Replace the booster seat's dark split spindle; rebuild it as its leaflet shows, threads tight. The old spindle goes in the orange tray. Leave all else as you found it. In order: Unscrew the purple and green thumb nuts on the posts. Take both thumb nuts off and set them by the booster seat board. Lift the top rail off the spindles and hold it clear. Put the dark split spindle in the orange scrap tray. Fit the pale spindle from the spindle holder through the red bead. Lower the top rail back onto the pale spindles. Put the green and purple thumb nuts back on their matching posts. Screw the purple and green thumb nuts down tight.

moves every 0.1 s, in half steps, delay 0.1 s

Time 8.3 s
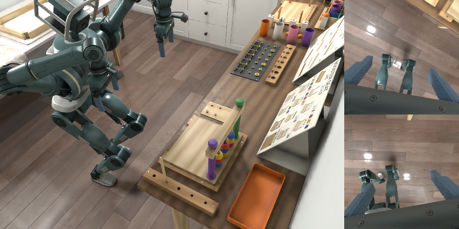C546 R427673440500600500471500404110e356635427 L481669516500600499470500405110e445629580

hold
R500496500 L500496500
R500488500e500488500 L500488500e500488500
R500474500e500472500 L500474500e500472500
R500462500e500460500 L500462500e500460500
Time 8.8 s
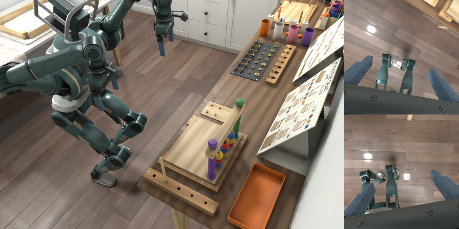C546 R427670440500600500470500404110e356632427 L481666516500600499470500405110e445626580

R500452500e501456502 L500452500e499458498
R500448500e501454502 L500448500e498458496
R500450500e501456502 L500450500e499458498
R500458500e500458500 L500458500e500458500
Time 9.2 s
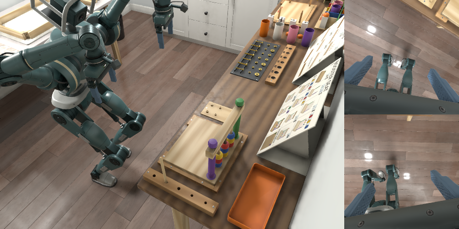C546 R427659440500600500471500404110e356623428 L481656516500600499470499405110e444618579

R500460500e500458500 L500460500e500458500
R500458500e500458500 L500458500e500458500
R500456500e500458500 L500456500e500458500
R500458500e500458500 L500458500e500458500
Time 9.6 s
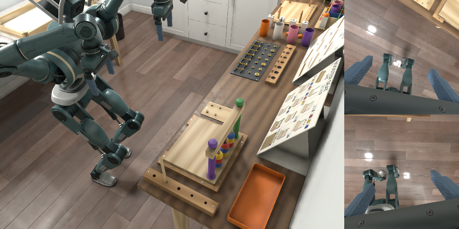C546 R427650440500600500471500404110e356614428 L481647516500600499470499405110e444609579

R500458500e500458500 L500460500e500458500
R500460500e500458500 L500460500e500458500
R500460500e500458500 L500458500e500458500
R500460500e500458500 L500460500e501458502
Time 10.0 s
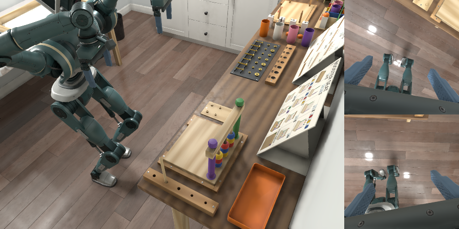C546 R427642440500600500470500404110e356605428 L481638516500600499470500405110e444600579

R500458500e500458500 L500460500e501458502
R500460500e499460498 L500462500e501458502
R500468500e500462496 L500468500e502458504
R500482500e500472496 L500480500e502470504
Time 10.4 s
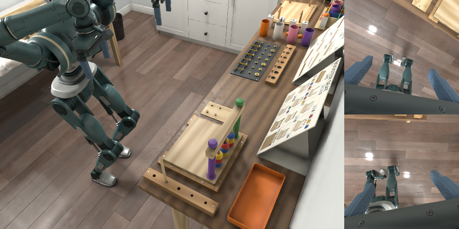C546 R427634440501600500471500404110e356597427 L481631516500600499470500405110e445591580

hold
hold
hold
hold
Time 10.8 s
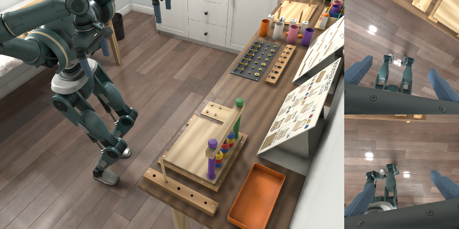C546 R427633440500600500470500404110e356595427 L481630516500600499470500405110e445590580

hold
B501500499
B507498497
B517494494
B527490489
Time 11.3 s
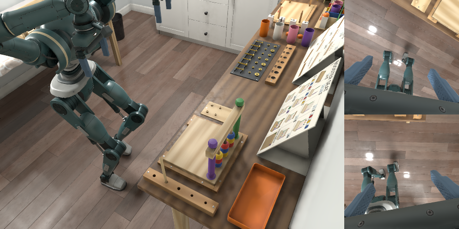C546 R429633439501600500470500405110e357595425 L483629514501600499469499405110e448589577

B536487485
B545484482
B552481479
B557479476
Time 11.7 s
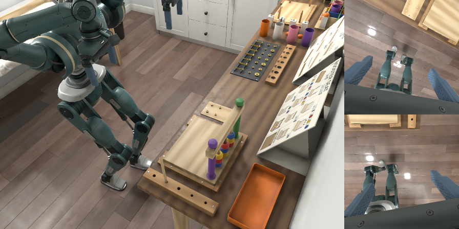C546 R438633424501600500465500406110e366595414 L497629496500600499464499407110e464589562

B562477475
B565476474
B566475473
B566475472
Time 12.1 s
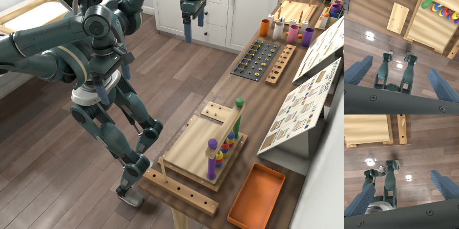C546 R452633401500600500458500409110e379595397 L515630468500600499457500410110e487589536

B564476473
B561478475
B556479477
B551481479
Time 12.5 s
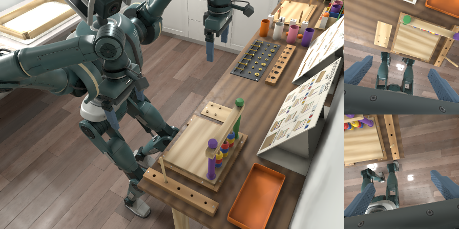C546 R462633377500600500451500413110e389595379 L531630440500600499451500413110e508590510

B543484482
B535488486
B525491490
B516495494
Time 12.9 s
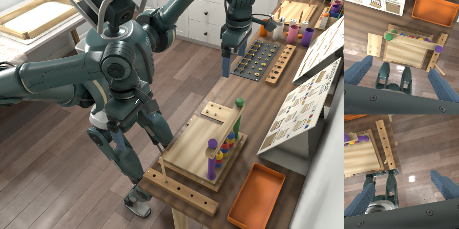C546 R468633363500600500448500415110e395595368 L539630422500600500447500415110e520590494

hold
hold
hold
hold
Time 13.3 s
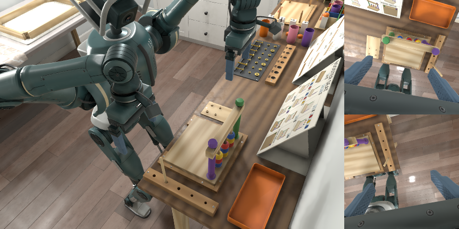C546 R468633362500600500447500415110e396595367 L540629422500600499447500415110e521590492

hold
hold
hold
R500500500500504500497 L500500500500500500497
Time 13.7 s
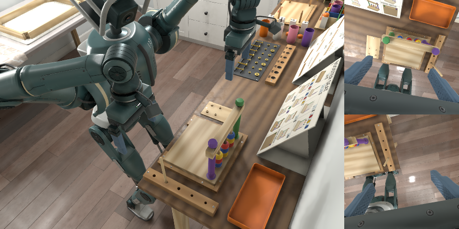C546 R468633362500600500447500415110e396595367 L540630421500600499447500415110e521589492

R500508497500526500500 L501508501
R499514496500552500497 L503514506
R499518496500578500500 L504518507
R497518494500596500497 L504518507500500500494
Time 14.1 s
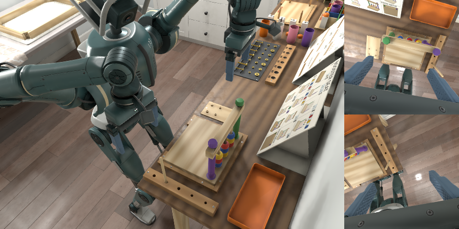C546 R468636361500600500422500437104e395594369 L540632422500600499447500415107e522590494

R499520493499604501500 L504520507
R499522493499606501495e498492510 L505520509500500500495
R499526493500606500500e495510491 L507524510
R496532490499604499494e494508494 L507530510500502500495
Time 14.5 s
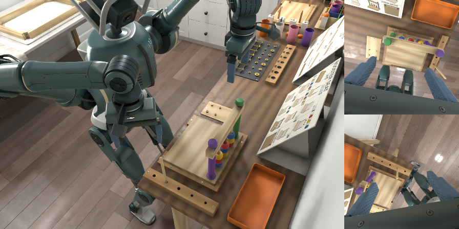C546 R468640360500600500400500508096e395592371 L542636424500600499447499415096e524590496

R497534489500604500500e494506494 L507534510
R497534491500606500495e497506494 L508534512500500500494
R499536490500606500500e497510491 L508534512500500500500
R497536489499606501495e497504497 L507534513500500500495
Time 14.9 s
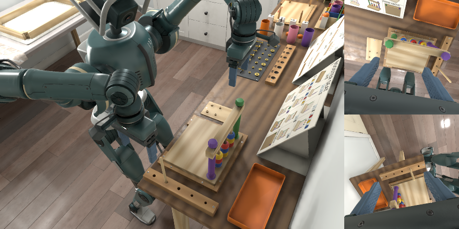C546 R468648358500600500433500575085e394594370 L543644426500600499446500416085e526591499

R496534490500606500500e499504496 L507534513
R496534490499606499494e499500499 L507534513500500500495
R497536489499606499500e499504496 L508534512
R497536489500606500495e502504496 L508534512500502500494
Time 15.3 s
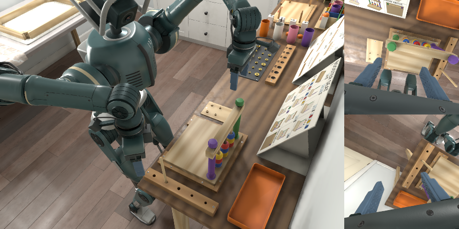C546 R467655356500600500504500600074e394594369 L544651428500600499446500416075e529593502

R497536491500606500500e502508493 L508534512
R497534491499606501495e502504496 L507532513501500501495
R496534490499606501500e503504494 L507532513
R497534489500606500494e504500499 L508534512500500500495e517514512
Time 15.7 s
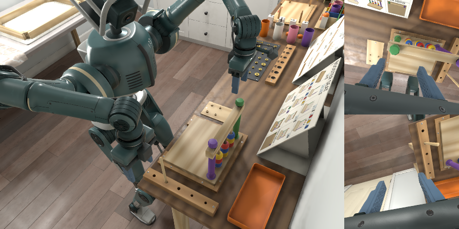C546 R466662354500600500572500570064e395595368 L546658431500600500446500416064e531594504

R499534490499606499500e502506493 L508534512
R499534490497606500497e506500497 L508532512500502500497
R497530491500606500500e504502496 L505528511
R497524491500606500497e506500500 L504522507500500500497e514514509
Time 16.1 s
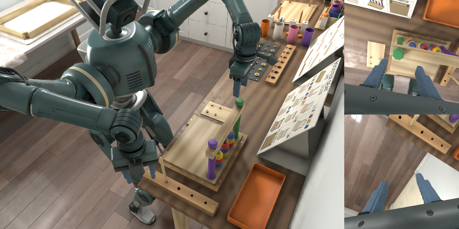C546 R466669352500600500600500500055e396595367 L548664433500600500445500417056e534597506

R497520494500606500500e503502497 L504518507
R499518496499602501500e506498500 L504518507500500500497
R499518496500588500500e502506493 L504518507
R500518494499570499500e499510490 L503518506
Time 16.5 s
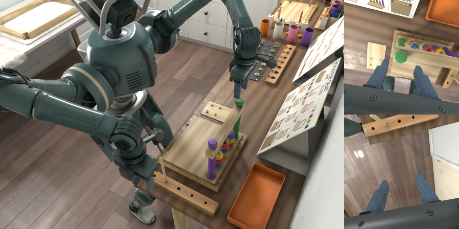C546 R466673351500600500576500435052e397596366 L549668435500600500445500417050e536599507

R499512496500540500500e499508493 L503510503
R499504499500514500497e501502499
hold
hold
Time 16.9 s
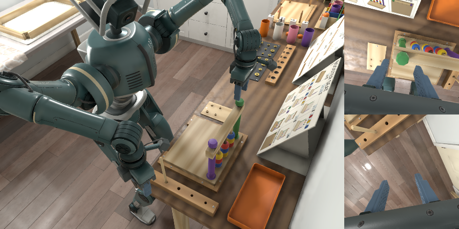C546 R466675350500600500563500422049e396597366 L549670435500600500445500417050e536599507

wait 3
R499498499500502500500
R497496494499504499500
R495494491499506496500
R492494488499506493500e475514497
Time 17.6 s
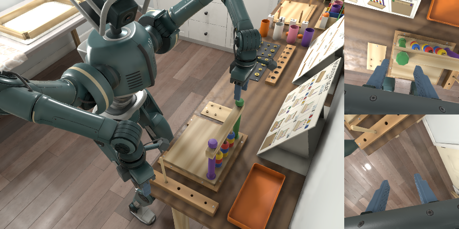C546 R465674349501600500562499421049e395597366 L549670435500600500445500417050e536599507

R492494486500508492500
R489494483500510489500
R488492481502512487500e460524499
R486492483500512486500e456532498
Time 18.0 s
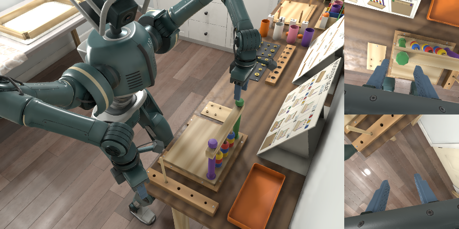C546 R463673346508600499556495417049e388601365 L549670435500600500445500417050e536599507

R486496480502514484500e455536496
R486500483503514483500e456542495
R488504484505514485500e456550492
R492508488507514485500e459558489
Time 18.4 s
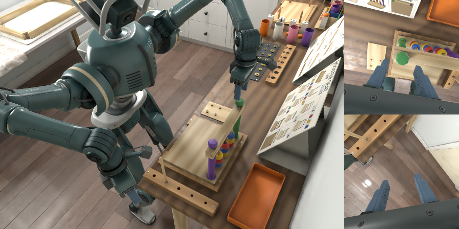C546 R461672342520598500547490412049e378610364 L549670435500600500445500417050e536599507

R496514493510512485500e465566486
R501522499513508485500e472574482
R508528506516506485500e481580480
R518532513517502486500e491586476
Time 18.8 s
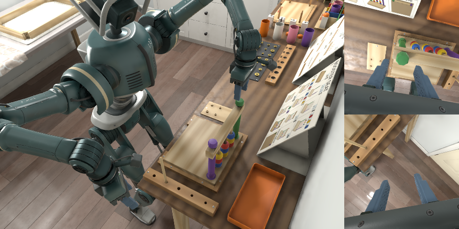C546 R461675341531595506539493408049e372625361 L549670435500600500445500417050e536599507

R529534525519496488500e506590472
R542534532519492491500e522588468
R553532541516488493500e538582467
R564526550513482493500e552580464
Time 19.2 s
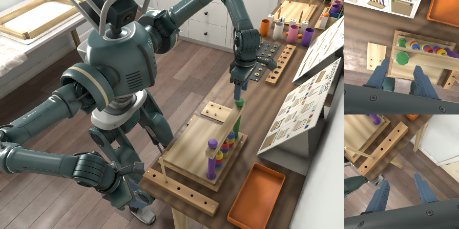C546 R468682347538590520542502409049e376643355 L549670435500600500445500417050e536599507

R571518557510478496500e567572463
R576508563506476497500e579554467
R580500570501472499500e591536468
R577494575497470500500e598522473
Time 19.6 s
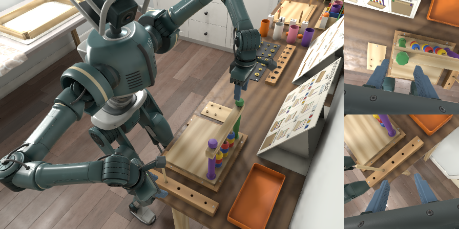C546 R482685359536588531557506418049e392655348 L549670435500600500445500417050e536600507

R573486574493470501500e604508478
R569480572490472504500e606492484
R562476568489474505500e604474490
R554474565488478508500e595460495
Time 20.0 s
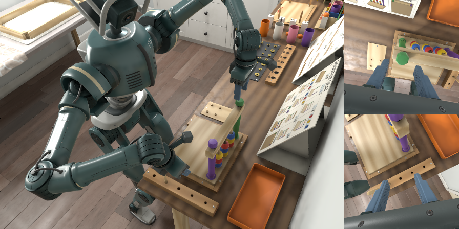C546 R497682374527591533573503431049e414654344 L549669435500600500445500417050e536599507

R545472559487484510500e586450501
R538472552488488511500e579444510
R533472543490494512500e568438513
R529474536490498512500e558434517
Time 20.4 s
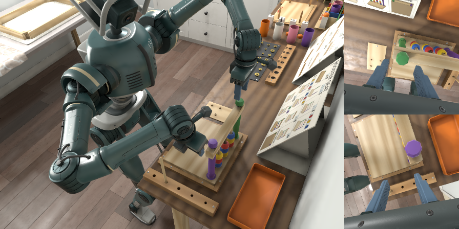C546 R506676386517595527580503440049e431643346 L549669435500600500445500417050e536599507

R523472530490502512500e552428522
R519472523488504514500e542430524
R517472515487508512500e536434526
R514474509487508510500e528434529
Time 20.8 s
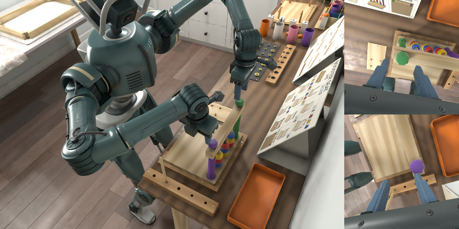C546 R511671392507598518578506438049e440628351 L549669435500600500445500417050e536599507

R511474506488510508500e522440529
R510476502487510507500e516444529
R508478500487510507500e513450529
R506478497489510505500e511456526
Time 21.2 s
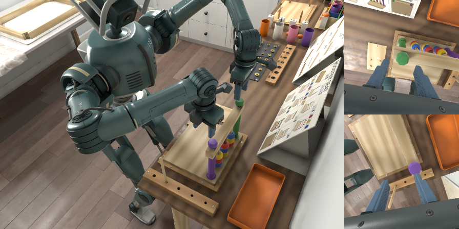C546 R513666393502600509573504432049e444616357 L549670435500600500445500417050e536600507

R506480497490508504500e507464521
R504484496493508501500e504470518
R504488496493506501500e501476516
R502490496494504500500e501484510
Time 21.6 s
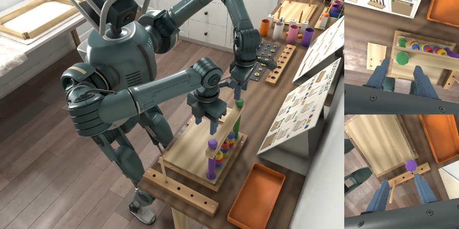C546 R514662392500600502568501427049e445610361 L549670435500600500445500417050e536599507

R501494499497502500500e501490507
R500498500
hold
hold
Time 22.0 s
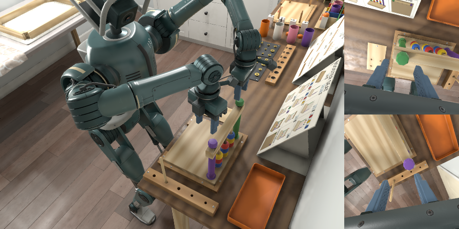C546 R514661392500600500567500426049e445608362 L549670435500600500445500417050e536600507

hold
R506514497 L500514497500500500497
R513532493500500500497 L502528496500500500492
R522552488 L502540496e517522495
R526562486500500500496 L501542499500500500496e523530498
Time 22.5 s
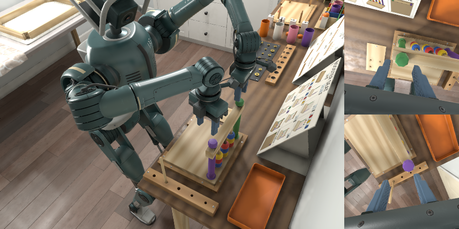C546 R516665391500600500567500426046e447611361 L549673435500600500445500417042e538602506

R519560491 L500540500e518526499
R510554496500500500496 L500534500
R503544497 L500518500
R501538499 L500506500
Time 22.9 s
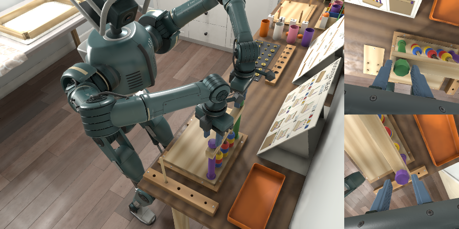C546 R520677389500600501567501426038e451616360 L549681434500600500445500417038e540606506

R500522500
hold
hold
R500500500499454499480 L500500500501454499480e500500500
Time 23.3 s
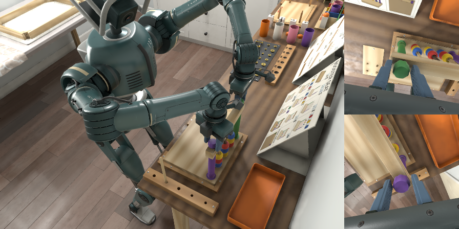C546 R520681389500600501567500426038e451617360 L549681434500600500445500417038e541606506

R500500500499408499500 L500500500501408499500
R500500500500386500500 L500500500500386500500e497498500
R500500500500384500500 L499500499499384499500e499498501
R500500500500384500500 L499500499499384499500e503504503
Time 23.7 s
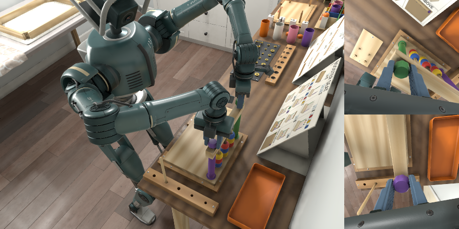C546 R520681389500600500598500480029e451621358 L549681435500600500504500400029e540605506

R500500500501384499500 L499500499500384500500
R500500500501384499500 L499500499500384500500e500500500
R500500500501384499500 L499500499500384497500e500498500
R500500500501384499500 L499500499501384499500e501502501
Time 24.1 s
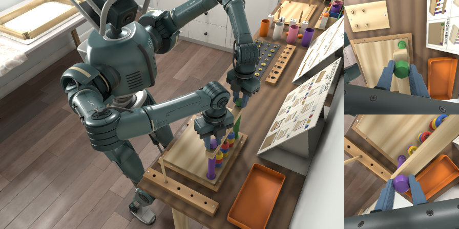C546 R520681389500600500581500559029e452624357 L549681435500600500577500436029e540605506

R500500500501384499500 L499500499501384499500e501502501
R499500501501384499500 L499500499499384499500
R500500500503384500500 L500500497499384499500e499498499
R500500500503384500500 L500500497500384497500e499500499
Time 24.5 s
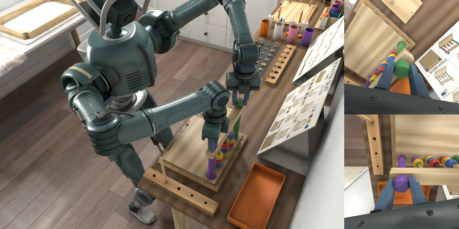C546 R520681389500600499500501600029e452627356 L549681435499600500597501524029e540605506

R499500501503382500500 L501500499501384499500e503504500
R499500501503384500500 L501500499501384499500e500500500
R499502501503384500500 L501500499501384499500e500500500
R499502501503384500500 L501500499501384499500e497496497
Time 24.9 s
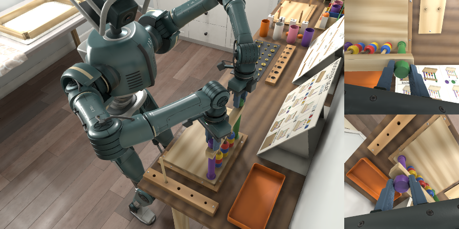C546 R520681389500600499434501575029e452630356 L549681435499600500556501583029e540605506

R499502501503384500500 L501500499503384497500e497496497
R499502501501384501500 L501500499503384497500e499500499
R499502501501384501500 L501500499501384499500e499500499
R499502501501384501500 L501500501501384499500e501502499
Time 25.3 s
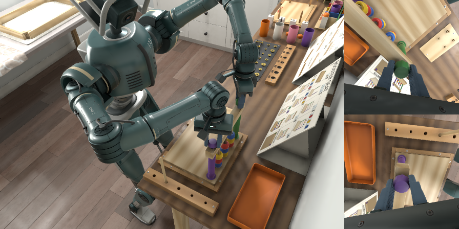C546 R520681389501600499400501501029e452632355 L549681434500600499477501597029e540605506

R499502501501384501500 L501500501501384499500
R499502501501384501500 L501500501501384499500
R499502501501398501510 L500498500503398500510
R499502501501476501509 L500500500501476501509
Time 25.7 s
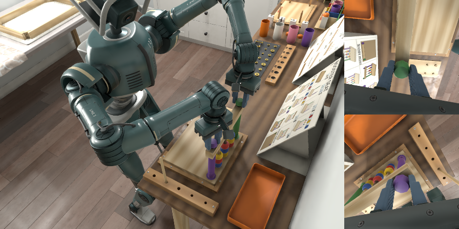C546 R520681389501600500431500427029e453635355 L549681434500600499413500549029e538602504

R500500500501560501500e499490501 L500500500500562500500
R501498499499606501500 L501502501500606500500
R501500499499616501500 L500500500500616500500
R500500500500616500500 L500500500500616500500
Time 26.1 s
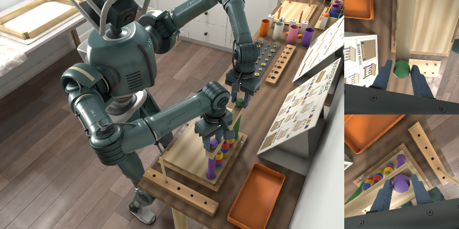C546 R520681389500600500405500470038e453633355 L549681434500600500448500585038e541607506

R500500500500616500500 L500500500500616500500
R500500500499616501500e497484503 L500500500499616501500
R500500500499616501500 L500500500499616501500
R500498500500616500500 L500500500500616500500e511520503
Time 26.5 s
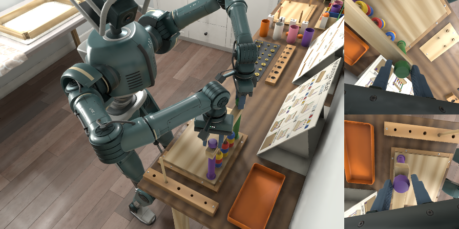C546 R520681389500600500409500541038e452630356 L549681434500600500518501598038e545613508

R500500500500616500500 L499500499500616500500
R499500499500616500500 L499500499500616500500
R500500500499616501500 L501502501501616501500
R500500500499616501500 L500500500500616503500e507516502
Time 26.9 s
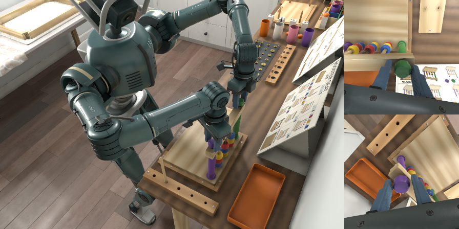C546 R520681389500600500469500595038e452628356 L549681434500600500585500552038e547617509

R500500500499616501500 L500500500499616501500
R500498500500616500500e496480504 L500500500499616501500
R500500500500616500500 L500502500500616500500
R501500501499616501500 L500500500500616500500
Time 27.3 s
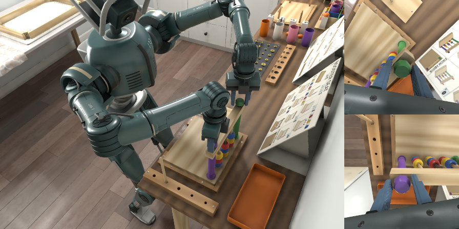C546 R520681389500600500550500586038e451625357 L549681434500600500596500472038e548621509

R500500500499616501500 L500500500500616500500
R500500500500616500500 L500500500500616503500e504512502
R500500500500616500500 L500500500500616503500
R500500500499616501500e500478508 L499500499500616500500
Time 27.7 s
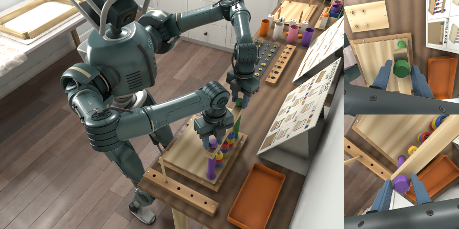C546 R520681389500600500599500510038e451622358 L549681434500600500534500406038e550624509

R501498501499616501500 L500502500500614500500
R500498500500616500500 L500500500499614501500
R500500500500608500500 L500500500499608501500
R499500499500570500500 L500500500500570500500
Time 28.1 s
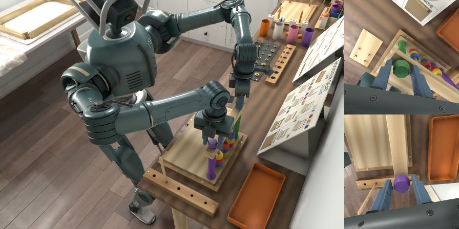C546 R520681389500600500581500442038e451618359 L549681434500600500464500407038e551628509

L500500500500528500500
R500500500
hold
R500500500501492501480 L500500500500492500480
